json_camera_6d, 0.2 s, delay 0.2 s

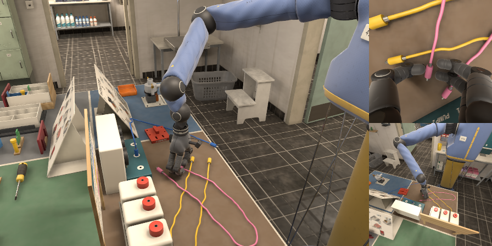R -13 190 1199, 1 87 49, -45 44 -77, 22, tips 0 -23 158, 15 22 159, -15 22 159. Base. Camera 764, 0 -87 -49
{"arm": {"position": [-0.013, 0.190, 1.199], "rotation": [0.892, 0.215, -0.398, -0.452, 0.445, -0.773], "gripper": 0.022, "thumb": [0.000, -0.023, 0.158], "index": [0.015, 0.022, 0.159], "middle": [-0.015, 0.022, 0.159]}, "base": [0.000, 0.000, 0.000]}

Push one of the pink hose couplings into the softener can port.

{"arm": {"position": [-0.012, 0.197, 1.203], "rotation": [0.896, 0.210, -0.392, -0.444, 0.446, -0.777], "gripper": 0.025, "thumb": [0.000, -0.024, 0.159], "index": [0.015, 0.023, 0.161], "middle": [-0.015, 0.023, 0.160]}, "base": [0.000, 0.000, 0.000]}
